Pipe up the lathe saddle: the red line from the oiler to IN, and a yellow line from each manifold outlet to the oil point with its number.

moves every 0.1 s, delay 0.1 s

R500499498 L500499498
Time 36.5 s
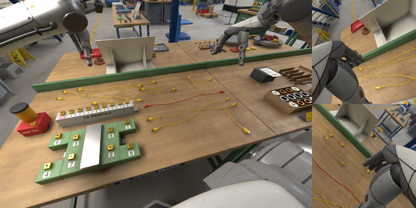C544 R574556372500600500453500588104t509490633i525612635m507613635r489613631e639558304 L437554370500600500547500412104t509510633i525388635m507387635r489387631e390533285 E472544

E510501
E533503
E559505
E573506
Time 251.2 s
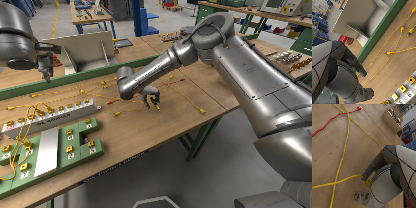C546 R498627368509599486587500550018t515527634i516575635m507549577r489543571e545532341 L394574357471595489533500406016t515472634i516427635m507453580r489457571e365511265 E491546

R511485481m500499501
R509490486i500499500m500499501
R506493491i500498500m500499501
Ri500497500m500499501
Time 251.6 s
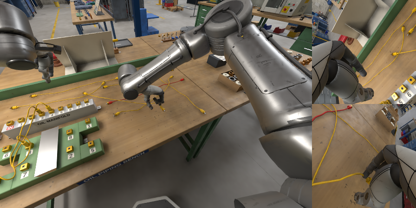C546 R502621361508599486587500550020t515528634i516579635m507548579r489543571e551526340 L394574357471595489533500406016t515472634i516427635m507453580r489457571e364511266 E491546

Ri500496500
Ri500496501
Ri500497501
Ri500497500
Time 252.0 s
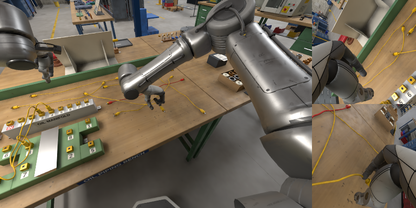C546 R503620360509599485587500550017t515528634i516575635m507547580r489543571e551525340 L394574357471595489533499406016t515472634i516427635m507453580r489457571e364511265 E491546

hold
hold
hold
R507499498
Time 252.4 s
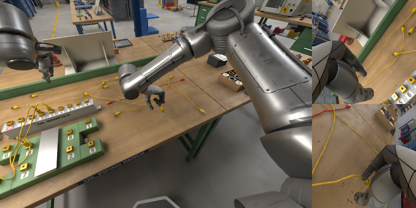C546 R503620360509599485587500549016t515528634i516573635m507547580r489543571e551525340 L394574357471595489533500406016t515472634i516427635m507453580r489457571e364511265 E491546

R514499498i499499500
R524499498500501500500
R530499497500502500500i499500500
R526499497
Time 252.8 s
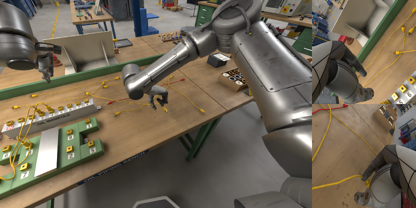C546 R508620360509599485587500549015t515528634i516572635m507547580r489543571e556525340 L394574357471595489533499406016t515472634i516427635m507453580r489457571e365511265 E491546

R518500498500501500500e511497499
R509500499
Ri500501500
R501499499
